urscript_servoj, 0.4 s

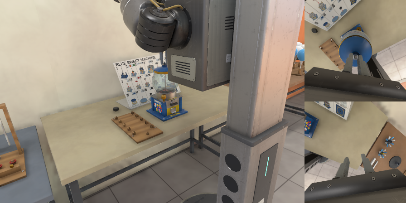R joints 151 54 -131 128 -80 21 -68, 424 -401 381, 19 -8 -98, 67 -72 19, 37. L joints 120 -2 -105 111 -65 22 -21, 405 -11 287, 0 0 -100, -71 -71 0, 15. Torso joints 740. Base. Camera -448 605 497, 79 -49 -37, -55 -84 -7
servoj([2.6305, 0.9394, -2.2785, 2.2347, -1.3905, 0.3604, -1.1909]) # right
rq_move(169) # right
servoj([2.0937, -0.0297, -1.8277, 1.9389, -1.1296, 0.3884, -0.3700]) # left
rq_move(221) # left
set_torso([0.740])
set_base([0.000, 0.000, 0.0000])

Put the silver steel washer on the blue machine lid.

servoj([2.0855, -0.0321, -1.8327, 1.9385, -1.1276, 0.3789, -0.3700]) # left
rq_move(225) # left
